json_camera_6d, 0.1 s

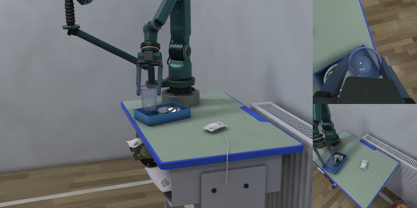R -26 -42 1630, -3 97 -24, -99 0 11, 59. Camera 532, -3 -96 -29
{"arm": {"position": [-0.026, -0.042, 1.630], "rotation": [-0.107, -0.245, -0.964, -0.994, -0.004, 0.112], "gripper": 0.059}}

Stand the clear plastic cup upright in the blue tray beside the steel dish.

{"arm": {"position": [-0.026, -0.042, 1.630], "rotation": [-0.107, -0.246, -0.963, -0.994, -0.001, 0.111], "gripper": 0.054}}
